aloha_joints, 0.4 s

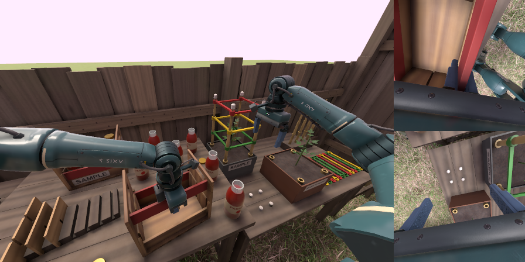R joints 77 67 -55 84 -98 112 -76, 460 -459 264, -1 0 -100, 100 0 -1, 110. L joints 104 6 -110 101 -80 70 11, 366 -42 142, 0 0 -100, -99 -16 0, 7. Torso joints 410. Base. Camera 114 -30 563, 82 -29 -50, -33 -94 0
[1.807, 0.100, -1.917, 1.769, -1.391, 1.214, 0.184, 0.07, 1.336, 1.170, -0.966, 1.469, -1.705, 1.953, -1.329, 1.00, 0.410, 0.000, 0.000, 0.000]

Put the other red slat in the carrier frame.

[1.733, 0.085, -1.978, 1.734, -1.466, 1.154, 0.181, 0.00, 1.336, 1.170, -0.966, 1.470, -1.705, 1.954, -1.328, 1.00, 0.410, 0.000, 0.000, 0.000]
